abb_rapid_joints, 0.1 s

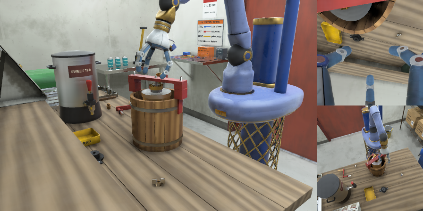R joints 16 9 11 108 -3 41 -73, 544 -51 1114, 37 -4 -93, 34 93 10, 85, tips 0 -51 146, 44 25 146, -44 25 147. Torso joints 576. Base. Camera 1057 656 1266, -59 -75 -31, -78 62 -2
MoveAbsJ [16.2,9.3,11.1,107.9,-2.7,41.4,-72.7], vmax, fine, tool0;
g_MoveTo 85.2;
Set_thumb [0.0,-50.5,146.4];
Set_index [43.9,25.2,146.4];
Set_middle [-43.9,25.4,146.9];
Set_torso [575.8];
Set_base [0.0,0.0,0.0];

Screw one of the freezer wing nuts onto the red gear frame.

MoveAbsJ [11.7,12.4,11.5,109.8,-4.6,30.8,-63.3], vmax, fine, tool0;
g_MoveTo 85.5;
Set_thumb [0.0,-51.1,146.2];
Set_index [44.5,25.3,146.3];
Set_middle [-43.9,25.3,147.0];
Set_base [-0.1,0.0,0.0];
